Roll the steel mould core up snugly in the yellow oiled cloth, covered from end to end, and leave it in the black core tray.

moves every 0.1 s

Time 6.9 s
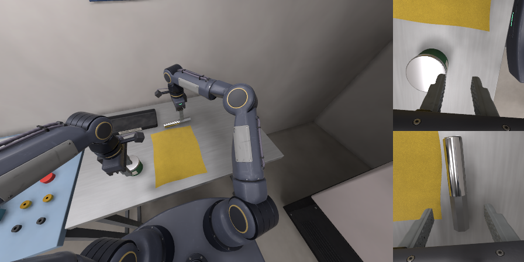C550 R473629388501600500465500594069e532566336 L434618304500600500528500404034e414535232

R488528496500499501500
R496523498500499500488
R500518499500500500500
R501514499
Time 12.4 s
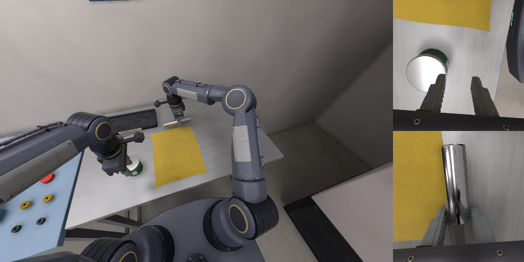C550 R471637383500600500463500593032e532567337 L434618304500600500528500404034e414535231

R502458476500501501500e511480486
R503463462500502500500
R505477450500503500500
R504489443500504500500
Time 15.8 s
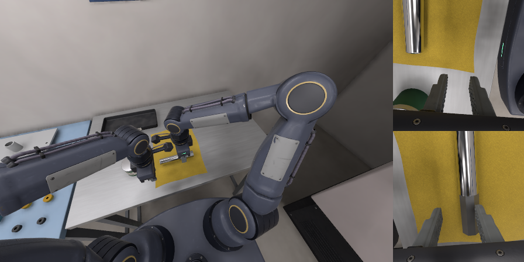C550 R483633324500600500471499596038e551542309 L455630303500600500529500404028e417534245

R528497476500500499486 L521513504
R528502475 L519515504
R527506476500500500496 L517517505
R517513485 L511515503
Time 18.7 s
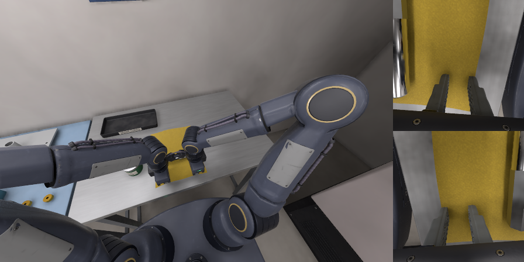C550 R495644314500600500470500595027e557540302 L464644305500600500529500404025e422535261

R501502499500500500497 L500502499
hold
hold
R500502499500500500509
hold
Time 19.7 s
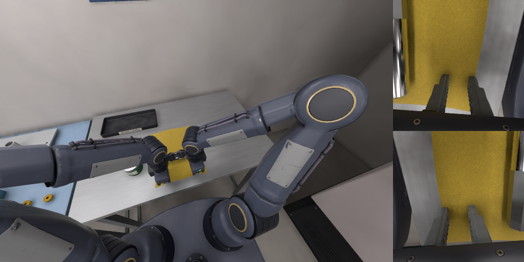C550 R495644314500600500470500595026e557540302 L464645305500600500529500404025e422535262

R500502501 L500502501
R500502502500500500490 L499502502501500500490
R499502503 L499502503
R499502503500500500492 L499501503500500501490
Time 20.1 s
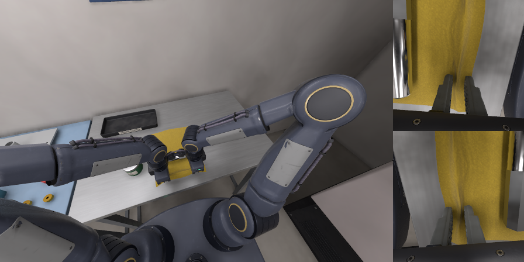C550 R494644315500600500471500596009e557540303 L463644306500600500530500404013e422536262

R499502503 L498502503500500501492
R500501502500500500495 L498502503501500500493
R500502503 L498502503
R500502502 L499502502500500500500
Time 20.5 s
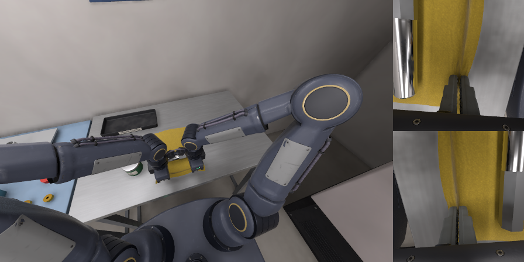C550 R494644317500600499471500596002e556540304 L463645308500600501530501405003e422536263

L500501501500500500495
hold
hold
R500495501 L499496500
R500489502 L499490501
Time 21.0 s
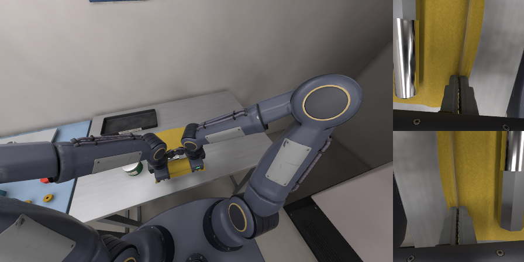C550 R494644317500600499471501596002e557540303 L463644308500600500530500405002e422536262

R498483504498500499500 L499485504497500499500
R497481508495500498500 L497482508494500498500
R495481515491500497500 L495481514492500498500
R494483520489500496500 L494482517490500497500
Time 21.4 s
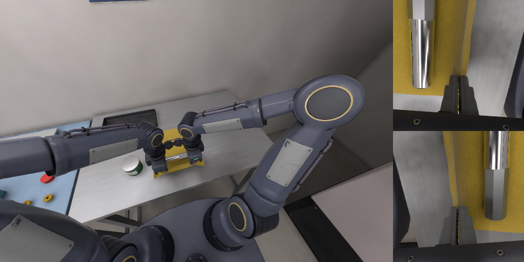C550 R493636321502600492471508595002e557541304 L462637312502600493530493405002e421536263

R494488521488500496500 L494487519488501496500
R494493520488500496500 L493493520487500496500
R493498520487500496500 L493498520487500496500
R494503519488500496500 L494503518488500496500
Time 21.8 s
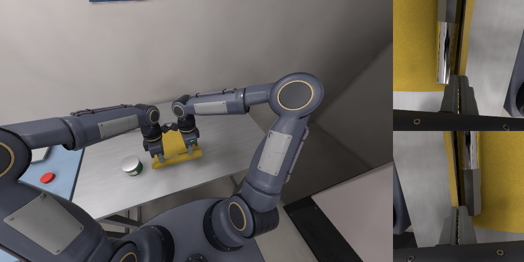C550 R490633330508596473472528592002e552547317 L459633321508596474528473408002e420541274

R495506516489500496500 L495506516489500497500
R496506512491500497500 L496507513491500498500
R497506510494500498500 L497506510493500498500
R498506508496500498517 L497505507495500498517
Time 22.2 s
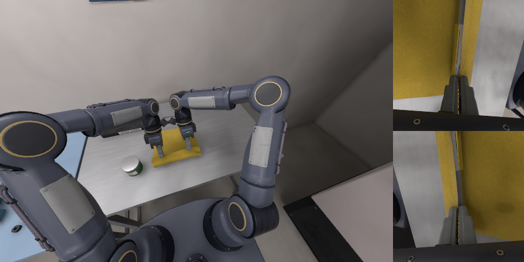C550 R488635337512591460473542587002e546555327 L457636327512591460527459413002e420548286

R498503504498500499500 L498503503
L499501501
hold
hold
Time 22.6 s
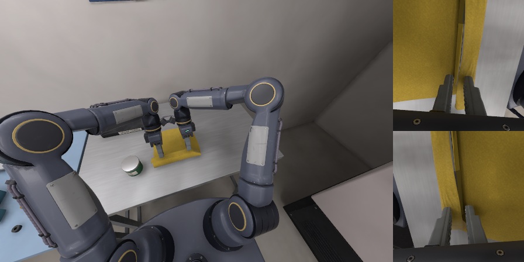C550 R488636338513590458474544586019e545556328 L457637328513590459527457414019e420549288

hold
hold
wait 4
R499496501504500502511 L500496501505500502511
R498492503509500503518 L500492503509500503518
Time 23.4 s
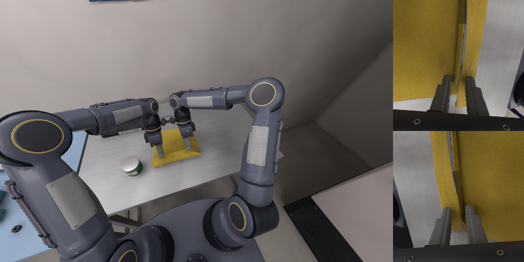C550 R487636338512591460473542587019e546555327 L457636328512591461527459413019e421548287

R499489500512500504500 L501489501512500504500
R499489496513500504524 L502490498513500504525
R500490494515500504500 L503490495515500504500
R501493493515500505507 L503492493515500505514
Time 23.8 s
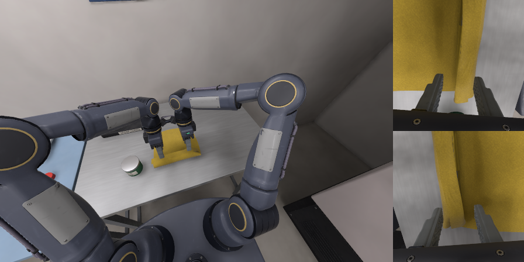C550 R487632338507597479471522593043e550548318 L457632328507598479529478407044e421542277

R501497491516500505500 L504497492516500505500
R501500490516500505505 L504501491516500505505
R501502489517500505500 L504502490517500506500
R502503489517500505503 L505502490517500505503
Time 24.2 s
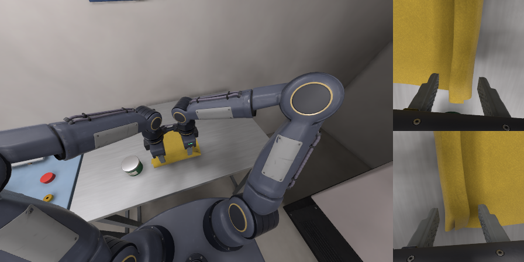C550 R487632334499600503471497596053e555541306 L459632325498600504530504405053e422537265

R502502491514500505500 L505502491514500504500
R501501493510500504500 L503502494510500503500
R501501496506500502500 L502501497506500502500
hold
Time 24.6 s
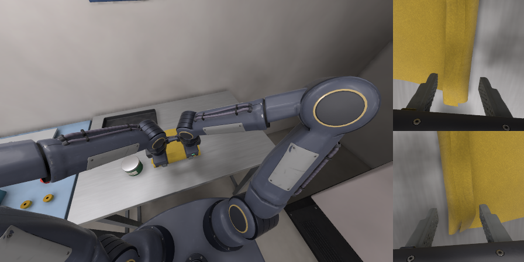C550 R488632331494598520471479594056e557538298 L460633323494598520529521407056e423535259

hold
hold
hold
R500504500507500502500 L499504499506500502500
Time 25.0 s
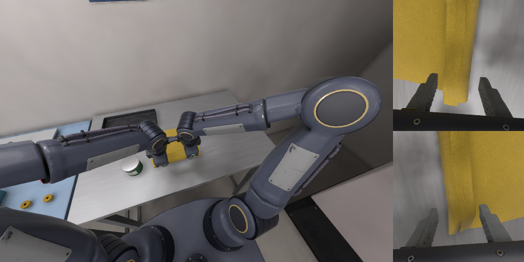C550 R488633331493598521471478593056e557538298 L460633323493597521529522407056e423535258

R500510501513500503496 L498509500512500505496
R499513501515500504500 L499512501514500505500
R499514503514500504491 L499515503513500504491
R499513503509500503500 L499514504510501503500
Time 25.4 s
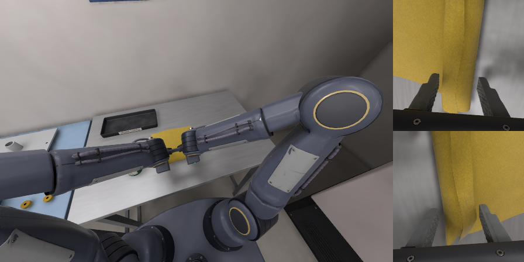C550 R488639333488591540473458587049e555537297 L459639324487591539527541413047e426534258

R498511502505500502469 L499511503506501502472
R499507501503500501500 L500506502503500501500
hold
L500502499
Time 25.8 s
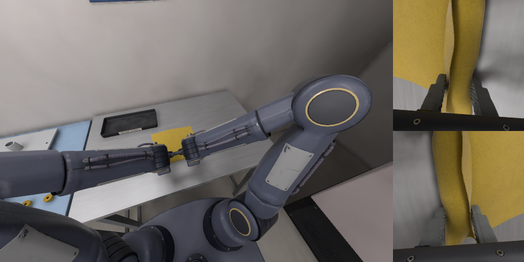C550 R487641334487589544474454585034e553537299 L459641325486589544526546415033e428534260

R500502500497500499500 L500502500497500499500
R500502502486500495500e505510518 L499502501486500496500
R500502503474500491500 L498502502474500492500
R499503504463501489500 L497503504463499488500
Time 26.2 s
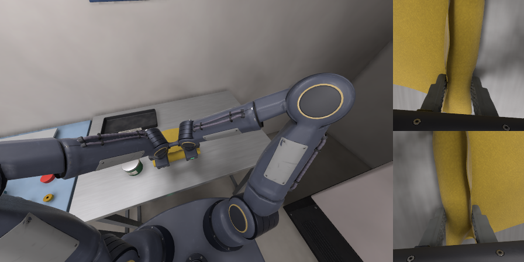C550 R487640335495598521471479593034e554540305 L459640326493598520529521406033e425535264

R499503504453501485500 L497503504453499485500e481530561
R499502504447500484500 L498502504448500483500
R499501503450500485500 L499501504451499483500
R499500502464501490510 L500500502465499487500
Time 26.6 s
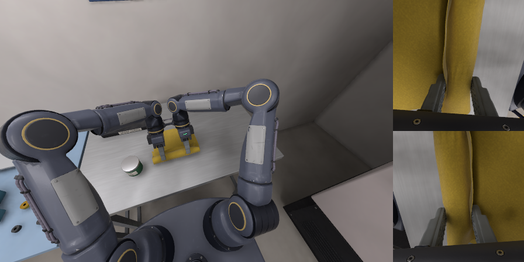C550 R486640337516586452475551582034e545559331 L458640328514586451526449418033e420552291

R500500499482500495500 L500501499483500493500
R501500496495500499500
R501500496 L501501496
hold
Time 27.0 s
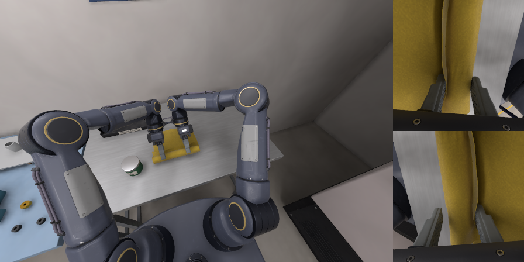C550 R486640337518581444476558578043e541564336 L458640328517581444524442422033e419557297

hold
R500500500507500503509
R499498502524500508500
R500498501540500513500
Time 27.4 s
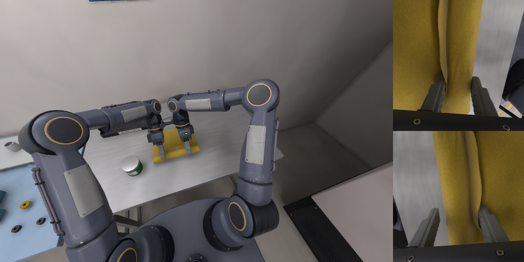C550 R486640337512593465473537589052e544559330 L458640328517581444524441423033e419558297

R500496498550500516500
R500498498551500516494e525457435
R500503499542499514500
R499506501534499511472e497481465 L501501499500500499510
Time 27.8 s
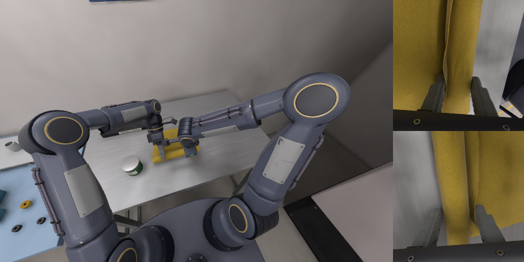C550 R486640338491594532472467590039e554541306 L458640328517581444524442423033e419558297

R498504500521499507500e492488479
R498501498508500504500
hold
R499501501499500500500 L500501500501500500510
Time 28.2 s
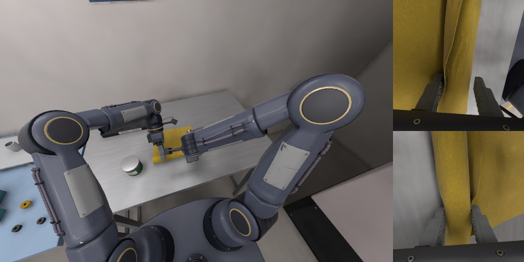C550 R486641337487589544474454585034e552538300 L458639328517581444524441423048e419558297

R500501502488500496500e501507514 L499500502513500504500
R500501503474501491500 L498500505529500509500
R499502503461501487500 L498498504543500513500
R498501502452500485500e483539565 L498496503552500517494
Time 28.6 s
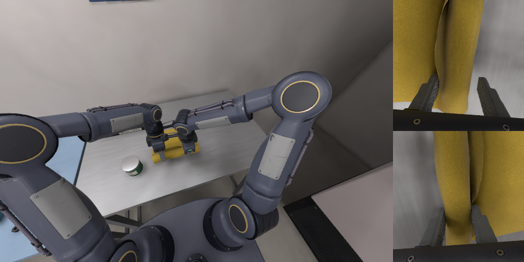C550 R486641339501600503471498596034e551543310 L457640330502599489530489405052e420545282

R498499501455500487500 L499499503548501515500
R499499500465500490500 L500503503537501511500
R499500500472500492510 L500506503530500509500
R500500500482499495500 L501504502519500505500
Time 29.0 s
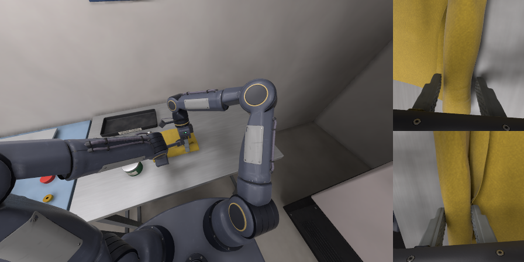C550 R485641340514589456475546585034e543559331 L457641331487590541526543414046e428535264

L501501500507501502478
L500501500501500500500
R500500499 L500500500
hold
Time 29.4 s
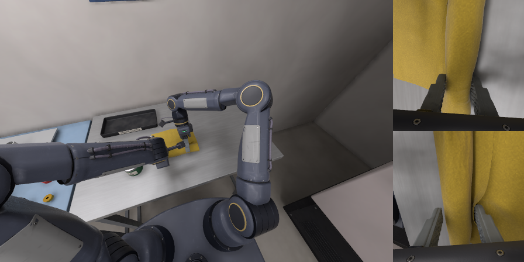C550 R485641340515587453474549583044e541561333 L457641331487589543526545415033e429534263

R500500500501501501509 L499501500498500500500
R499498502512501504500 L498501501489499497500
R499496505524500508500 L498501502477499494500
R498494504534500511500 L498501503466499490500
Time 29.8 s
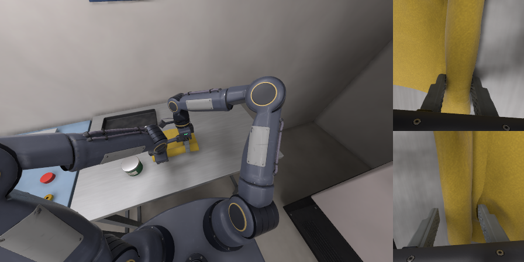C550 R485639341508597475472526592053e545555327 L457641332492597522529524407033e426536266

R499496503544500513500 L499501503455499486500
R500500503545500513494 L500500502453500484500
R499505504538499512500 L500499501461500485500
R497506503530499510472 L500499501470500489511
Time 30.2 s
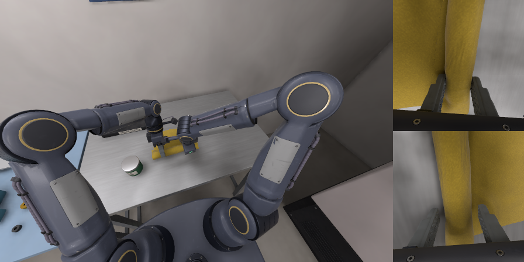C550 R485641343490593536472463589049e551540306 L456641334511592462528460412033e421550290

R498503500516499506500e494492485 L501499500483501494500
R499500499
R500499499501500501500
R500500501496501499500 L499500500504499501508
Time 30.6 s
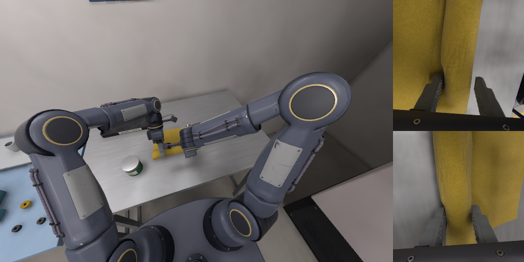C550 R484641343487589543473455585035e550538302 L457640334513588454526452416050e421556296

R500500502483501494500e502510519 L499497502517499505500
R500500503470500490500 L498496504531500509500
R499500502459500487500 L498495504542500513500
R499499501454501486500 L498498503546500515494
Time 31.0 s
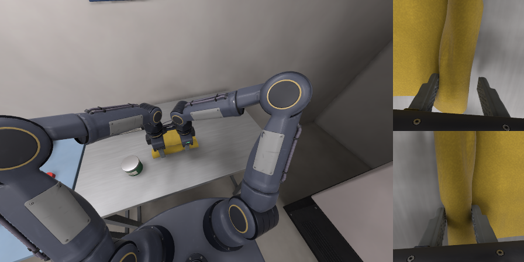C550 R484641344503600495470505595034e548546315 L456639336498600502530502405052e422543279

R499499500459501488500 L499502504540500513500
R499499501466500491510 L500505504534501510472
R499499500478500494500 L501505502523501506500
R500499499491500497500
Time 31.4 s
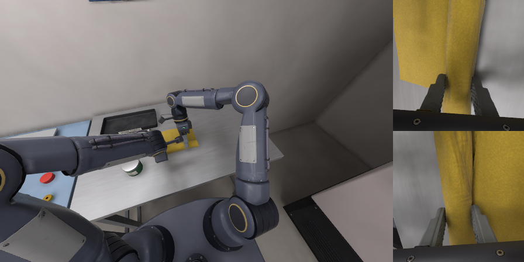C550 R484641345514587454474548584034e538561333 L455641337487589543526545415034e429535265

L501502500502500501500
hold
hold
hold
hold
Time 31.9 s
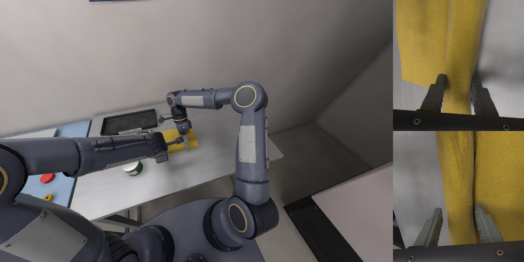C550 R484640345515587453474549583044e538562334 L456641337487589544526546415034e430535265

R499497502514500504508e512486488 L498502500486500497500
R499494505527500508509 L498502501473499492500
R499494504535501511500 L498502502463499489500e476523544
R499497503542500513500 L498502502454499486500
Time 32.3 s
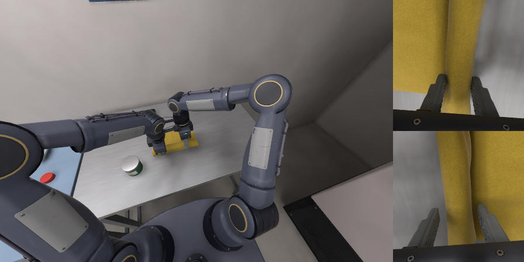C550 R483639347503600493471507596053e545551323 L455641338497600504529504405034e424540274

R499501504544500513494 L499502502452499484500
R498505505538500512500 L500502501459500485500
R498506503530499510471e495483469 L501501500468500488510
R498503500515499506500e493491484 L501500499484500494500
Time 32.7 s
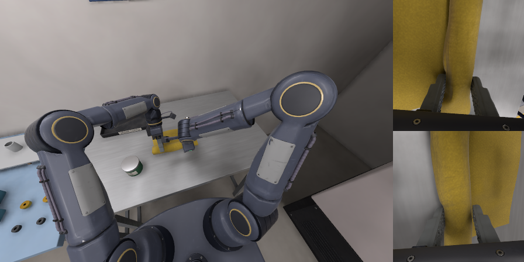C550 R483641348488590543473456585036e548539305 L455641339514587452526450417034e421558298

hold
R500499499
hold
hold
R500500500495500498500 L500500501505500500509
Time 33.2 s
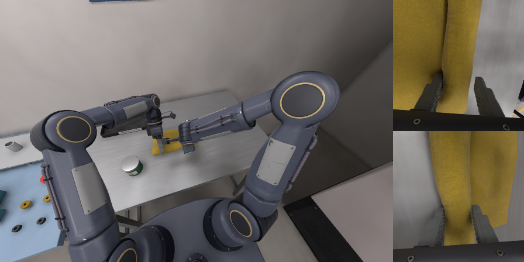C550 R483641349487589544474454585036e547539304 L455640339514586451526449418043e421560300

R500500502482501494500e502511521 L499497503518500505500
R500500503470501490500 L498496505530500509500
R499500502460500487500 L499495504539500512500
R499499500454499486500 L499498503544500514494
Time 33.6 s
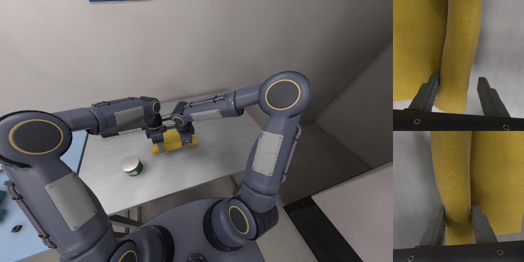C550 R482641350500600505472496596034e545547317 L454639341502599490529489405052e421546284

R498498500457499488500 L498502503542500513500
R499498500465500490500 L499506504536500511500
R500498500475500492510 L501505502526501507478
R501499500489500496500 L502502500
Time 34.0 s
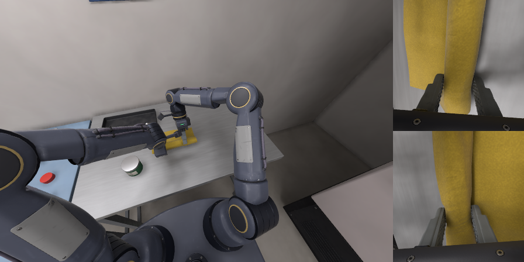C550 R482641350514587453474550583034e534564335 L454641343487590541526543414036e429536268

R500499499498500499500 L500500499502500501500
hold
hold
L500500499500500500500
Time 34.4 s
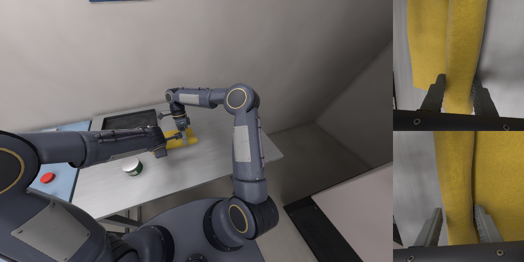C550 R482640351515586451475552582044e533565336 L454641343486589543526545415034e430536269

R500500501508500502509 L499501500493500498500
R499496504521500506500e519475481 L498501502480500494500
R499495505532500510500 L498501502469499491500
R499496504539500512500 L499501502461499488500
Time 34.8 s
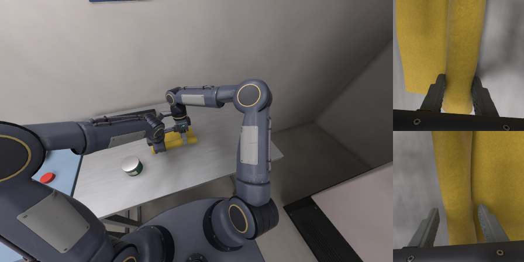C550 R481639352508597475472526592053e540556328 L453641344493598519529520406034e425541276

R500498503544500513494 L500500502455500485500
R499502504542500513500 L500499502457501485500
R498506504536500512472 L500498501464500487510
R498505501524499509500e493485474 L500498500476500492500
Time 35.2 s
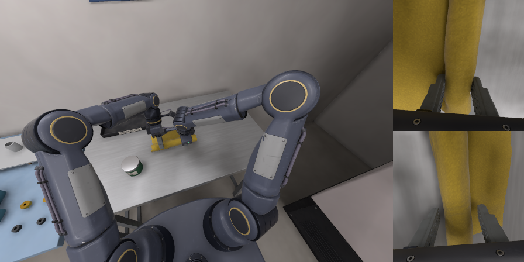C550 R481641354491593536473463589045e546541309 L453641345513590459527457414034e422559300

R498501498 L500499499490501497500
R499499498502500501500 L501499499498500499500
R500500500500500500500 L500502500500500500509
R500500501490500496500 L499499502511500504500
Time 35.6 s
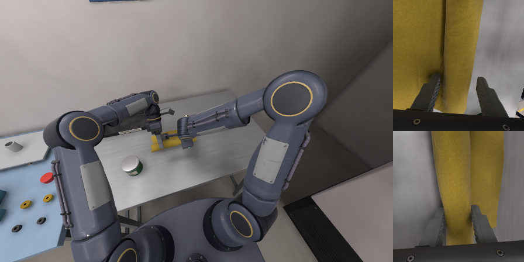C550 R481641354487589543474455585034e544539305 L453640345515586450525448418052e422564304

R500500503476500491500e501517530 L498498504526500509500
R500500503464500489500 L498496505537500512500
R499500501458501488500 L499496503541500513500
R498498501457500487500 L498499502541500513494
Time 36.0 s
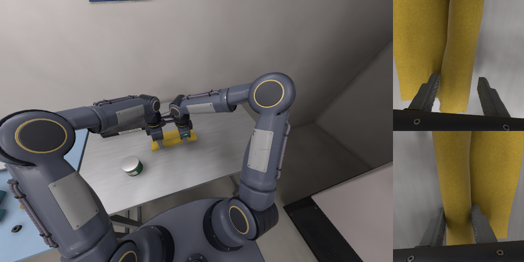C550 R481641356502600497471504596034e542550322 L452639347500600496529496405053e422546285

R498497501461499488500 L498503503539500512500
R499498501467500490510 L499506504534500510472
R501498500480500493500 L502504502521501506500
L502501500508501502500
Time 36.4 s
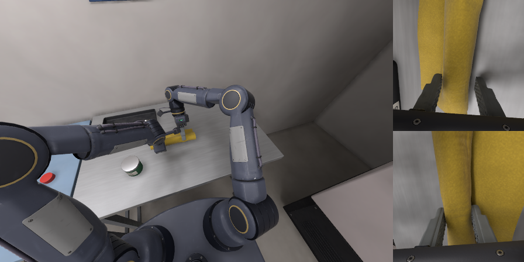C550 R480641356515586451475551582039e530568337 L452641348487590542526544414037e430537271

hold
R500501500502500500509 L499501500498500500500
R500498502514500504500 L498501501487499497500
R499497505528500508500 L498502502474499492500
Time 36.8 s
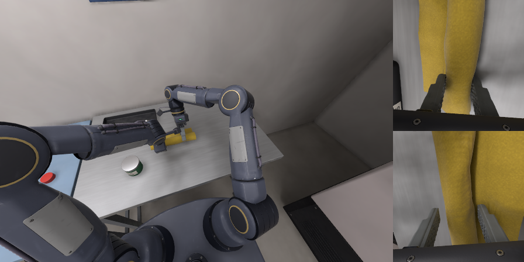C550 R480640357513589457474545585053e531565336 L452641349488592537527539412034e429538273

R499495505537500511500 L498502502463499488500
R499496503540500512500 L499501502459500487500
R500499503541500513494e527463454 L500500501457500486500
R500503504538500512500 L501500501461500486500
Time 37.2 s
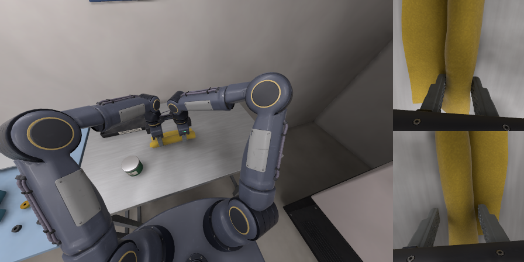C550 R480639359497599513471487595053e543546317 L451641350504598481530481406034e423553294

R498506504534500511472 L501500500466501488510
R497504500520499507500 L501500499479501492500
R499500498506499503500
L500500498
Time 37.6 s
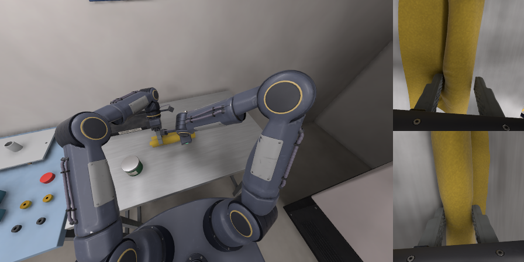C550 R479641360487589544474455585036e543541308 L452640351514586451526449418043e424567306

R500500500498500499500 L500501499502500500509
R500500502485500494500 L499498502515500504500
R500500503470501490500 L498496505530500509500
R499500502461500489500 L498495504538500512500
